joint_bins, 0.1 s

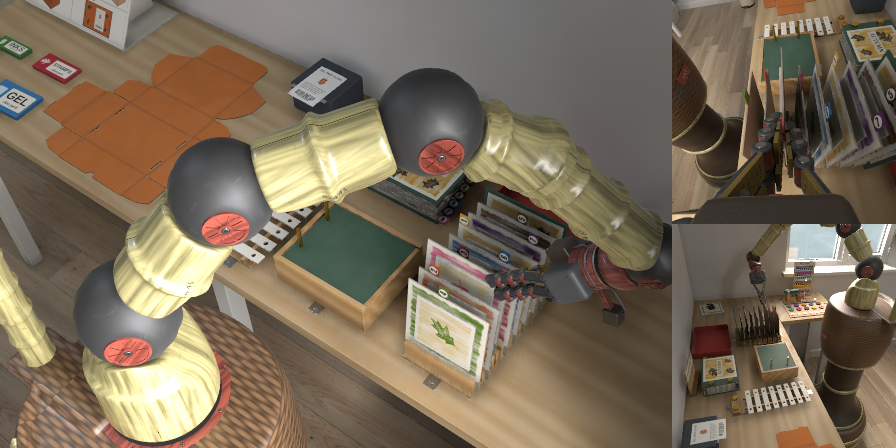R joints 44 39 27 74 30 79 -147, 500 -260 995, -5 72 -69, 100 -2 -9, 1. Torso joints 324. Base. Camera -253 -620 2075, 49 45 -75, 61 -79 -8

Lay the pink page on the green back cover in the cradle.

128 127 125 127 132 140 128 0 128 128 128 128
